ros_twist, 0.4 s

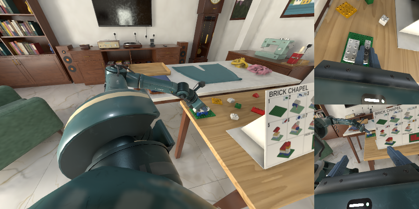R 396 -204 978, 10 98 -19, 99 -10 3, 110. L 484 421 819, 74 -11 -66, -15 -99 -1, 14. Base. Head 69 37. Camera 61 81 1203, 29 74 -61, 93 -36 0

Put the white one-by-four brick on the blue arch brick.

right_twist: {linear: {x: 0.000, y: 0.000, z: 0.000}, angular: {x: 0.00, y: 0.00, z: 0.00}}
right_gripper: {position: 0.110}
left_twist: {linear: {x: -0.002, y: -0.001, z: -0.018}, angular: {x: 0.00, y: 0.00, z: 0.00}}
left_gripper: {position: 0.000}
cmd_vel: {linear: {x: 0.000, y: 0.000}, angular: {z: 0.000}}
head: {pan: 0.00, tilt: 0.00}
